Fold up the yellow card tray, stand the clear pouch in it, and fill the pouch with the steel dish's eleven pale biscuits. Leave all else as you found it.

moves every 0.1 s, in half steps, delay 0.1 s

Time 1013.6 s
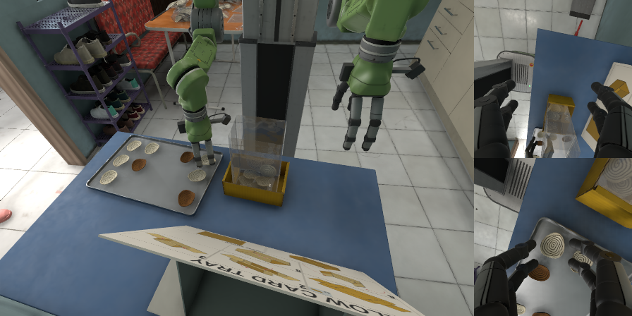C547 R467630376500600500520500402051t518466647i518533647m482533647r482467647e472563453 L557585353500600500490500401120t519568646i518432647m482432647r482568646e568547426

hold
hold
hold
R504518503500516500500t500503500i500497500m500497500r500503500
R506534503500528500500t500505500i500495500m500495500r500505500
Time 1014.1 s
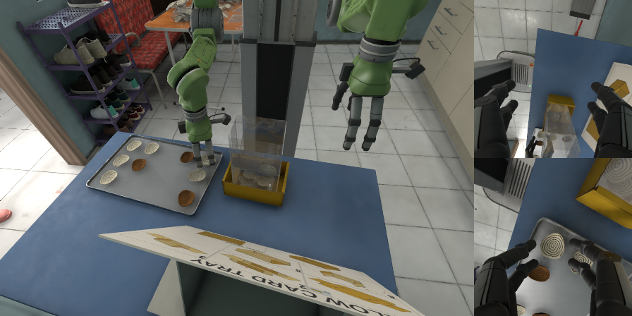C547 R467630376500600500519500402051t518466647i518533647m482533647r482467647e472563453 L557585353500600500490500401120t519568646i518432647m482432647r482568646e568547426

R504526503500522500500t500505500i500495500m500495500r500505500
Rt500505500i500495500m500495500r500505500
Rt500505500i500495500m500495500r500505500
Rt500505500i500495500m500495500r500505500
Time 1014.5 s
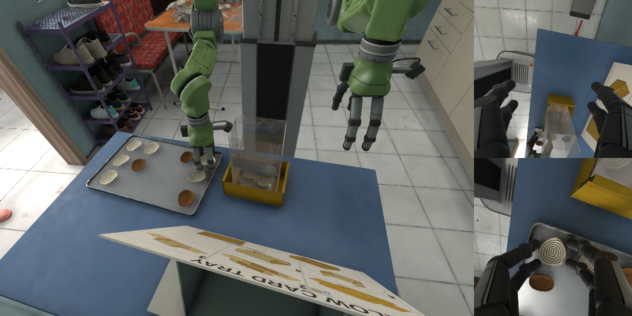C547 R468634376500600500507500400038t518473646i518528647m482528647r482472647e472564453 L557585353500600500490500401120t519568646i518432647m482432647r482568646e568547426

R501502502t500505500i500495500m500495500r500505500
Rt500505500i500495500m500495500r500505500
Rt500501499i500498499m500497499r500503499
Rt500502499i500496499m500496499r500504499
hold
R499498503i500497499
R499486503
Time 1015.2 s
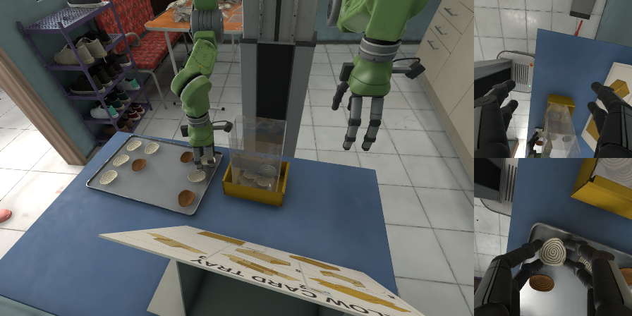C547 R468634376500600500507500400031t518477646i518524647m482525647r482475647e472564453 L557585353500600500490500401120t519568646i518432647m482432647r482568646e568547426

R501468502
R503434501500494500500
R505402497500482500500
R511384494500462500500
